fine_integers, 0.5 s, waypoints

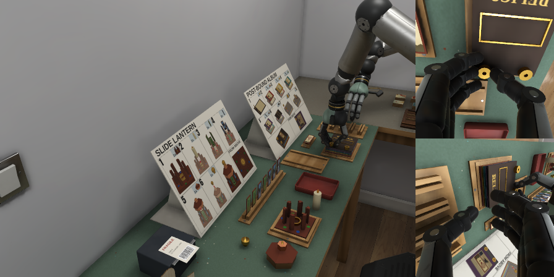R 430 -184 100, 1 71 -71, 0 71 71, 18, tips 0 -18 145, 23 16 147, 0 17 146, -23 16 146. L 468 -2 55, 0 0 -100, -100 3 0, 14, tips 0 16 145, 23 -11 145, 0 -16 147, -23 -10 146. Base. Camera 238 1344 785, 45 -76 -47, -87 -49 -5
43047,-18412,9962,90,28980,11969,1774,0,-1803,14492,2303,1648,14663,0,1742,14641,-2303,1644,14605,46829,-196,5478,21834,-22574,-80,1418,0,1617,14460,2303,-1102,14547,0,-1571,14652,-2303,-1030,14584,0,0,0

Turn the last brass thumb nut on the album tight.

43070,-18369,9958,84,28985,11951,1779,0,-1836,14502,2303,1652,14665,0,1681,14685,-2303,1653,14600,46959,-157,5513,22644,-21746,-102,1086,0,1568,14410,2303,-1088,14549,0,-1520,14602,-2303,-1093,14565,5,20,1
